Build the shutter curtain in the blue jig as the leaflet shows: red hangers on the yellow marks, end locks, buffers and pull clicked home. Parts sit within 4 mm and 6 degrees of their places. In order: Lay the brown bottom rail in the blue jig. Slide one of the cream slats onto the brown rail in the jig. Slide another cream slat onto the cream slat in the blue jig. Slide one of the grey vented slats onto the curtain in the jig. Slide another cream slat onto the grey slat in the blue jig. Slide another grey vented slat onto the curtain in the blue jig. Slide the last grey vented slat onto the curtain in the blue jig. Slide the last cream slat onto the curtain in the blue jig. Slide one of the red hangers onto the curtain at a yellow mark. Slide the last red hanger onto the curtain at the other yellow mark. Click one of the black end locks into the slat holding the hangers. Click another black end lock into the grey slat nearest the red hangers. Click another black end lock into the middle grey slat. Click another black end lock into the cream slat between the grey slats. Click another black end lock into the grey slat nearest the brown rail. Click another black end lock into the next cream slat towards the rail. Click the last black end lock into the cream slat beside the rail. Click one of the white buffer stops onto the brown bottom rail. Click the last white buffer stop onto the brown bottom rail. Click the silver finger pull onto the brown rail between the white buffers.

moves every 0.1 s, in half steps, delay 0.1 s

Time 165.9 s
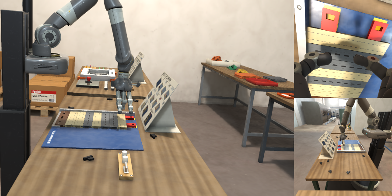C514 R472619667498600494528495404043t500465658i530624658m500532660r470624657e437460686

B501500500
B510500500
B523500500
B533500499
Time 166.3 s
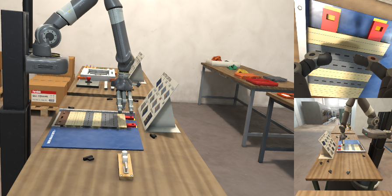C514 R473619667498600495528495404043t500465658i530625657m500532660r470625657e438460686

B533500498
R500500500 B523500498
hold
hold
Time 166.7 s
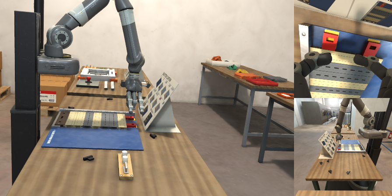C514 R487620670497600494528495404043t500465658i530625657m500532660r470625657e451460689

hold
hold
hold
hold
